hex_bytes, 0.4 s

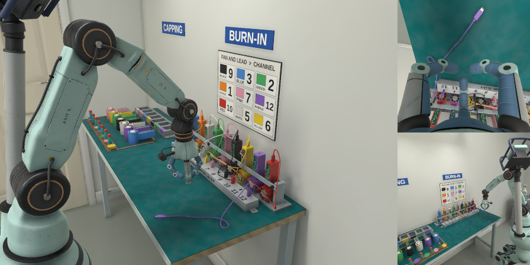R -44 548 956, 4 100 -1, -15 2 99, 23, tips 0 -20 133, 17 10 132, -17 10 133. Base. Camera 683, 0 37 93, 100 1 0

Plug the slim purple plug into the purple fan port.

BC87E7A517DF7F6484D64800800800800800800800800800800800800
